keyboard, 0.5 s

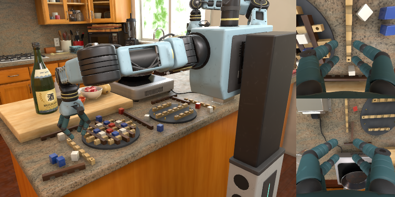R 248 146 1302, 0 100 0, -76 0 -65, 28, tips 19 -22 132, 19 22 131, -19 22 131, -19 -22 131. L -285 401 803, 1 100 0, -77 1 -63, 28, tips 19 22 131, 19 -22 131, -19 -22 131, -19 22 131. Base. Camera 469, -1 32 95, 100 2 0

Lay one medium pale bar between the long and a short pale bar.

R> x1 L> a3 f10 s1 q1
